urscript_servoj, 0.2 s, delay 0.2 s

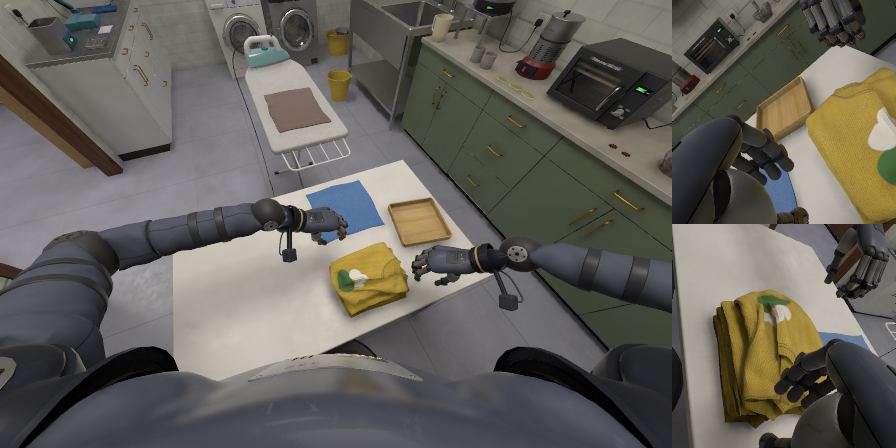R joints 60 82 -102 120 104 -27 -56, 324 -252 147, -4 7 -100, 31 95 6, 37, tips 15 21 124, 21 73 125, 4 73 125, -12 73 121, -28 76 109. L joints 52 42 -83 110 61 -33 -6, 438 12 167, 8 -20 -98, -30 93 -21, 35, tips 15 -22 124, 21 -72 125, 4 -72 125, -13 -72 122, -28 -74 109. Torso joints 845. Base. Head 0 57. Camera 119 0 742, 54 0 -84, 0 -100 0
servoj([1.0489, 1.4235, -1.7803, 2.1009, 1.8224, -0.4749, -0.9802]) # right
rq_move(156) # right
set_thumb([0.015, 0.021, 0.124]) # right
set_index([0.021, 0.073, 0.125]) # right
set_middle([0.004, 0.073, 0.125]) # right
set_ring([-0.012, 0.073, 0.121]) # right
set_little([-0.028, 0.076, 0.109]) # right
servoj([0.9162, 0.7269, -1.4497, 1.9118, 1.0706, -0.5770, -0.1048]) # left
rq_move(163) # left
set_thumb([0.015, -0.022, 0.124]) # left
set_index([0.021, -0.072, 0.125]) # left
set_middle([0.004, -0.072, 0.125]) # left
set_ring([-0.013, -0.072, 0.122]) # left
set_little([-0.028, -0.074, 0.109]) # left
set_torso([0.845])
set_base([0.000, 0.000, 0.0000])
set_head([0.0006, 0.9988])

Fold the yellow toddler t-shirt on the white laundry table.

servoj([1.0421, 1.4060, -1.7362, 2.0259, 1.9990, -0.5836, -1.2263]) # right
rq_move(158) # right
set_middle([0.004, 0.072, 0.125]) # right
set_ring([-0.012, 0.073, 0.122]) # right
set_little([-0.028, 0.075, 0.109]) # right
servoj([0.9628, 0.6006, -1.4381, 1.8032, 1.0466, -0.6957, -0.0191]) # left
set_thumb([0.015, -0.022, 0.125]) # left
set_little([-0.027, -0.074, 0.109]) # left
set_base([0.000, 0.000, -0.0003])
set_head([-0.0017, 0.9988])
